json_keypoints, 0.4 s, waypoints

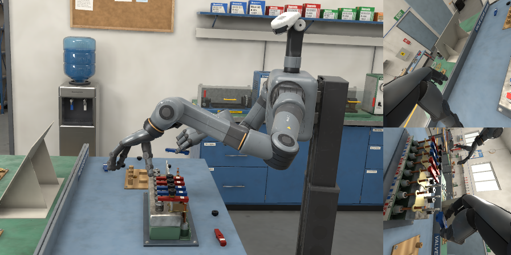R 471 58 204, 70 -17 -69, 42 88 21, 7, tips 16 30 124, 25 61 125, 6 45 64, -14 43 57. L 541 540 269, 5 16 -99, -96 26 -1, 96, tips 17 13 122, 29 -106 123, 6 -107 125, -18 -107 121. Base. Camera 222 1826 719, 11 -97 -23, -99 -13 5
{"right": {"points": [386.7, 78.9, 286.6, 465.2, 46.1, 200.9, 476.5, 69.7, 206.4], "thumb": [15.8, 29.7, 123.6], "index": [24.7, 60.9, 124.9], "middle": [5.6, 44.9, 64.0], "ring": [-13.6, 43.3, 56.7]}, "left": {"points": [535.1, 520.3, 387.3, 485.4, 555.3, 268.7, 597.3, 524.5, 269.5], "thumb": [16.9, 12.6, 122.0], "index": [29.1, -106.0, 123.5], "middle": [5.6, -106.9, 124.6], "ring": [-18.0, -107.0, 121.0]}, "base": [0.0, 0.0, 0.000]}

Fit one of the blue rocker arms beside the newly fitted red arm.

{"right": {"points": [394.2, 168.2, 329.9, 478.2, 181.3, 244.7, 477.2, 200.8, 249.0], "thumb": [18.0, 39.3, 121.5], "index": [23.8, 51.1, 121.7], "middle": [5.6, 44.9, 63.9], "ring": [-13.5, 43.3, 56.7]}, "left": {"points": [535.3, 520.5, 387.2, 485.6, 555.4, 268.5, 597.4, 524.6, 269.3]}, "base": [0.0, 0.0, 0.001]}
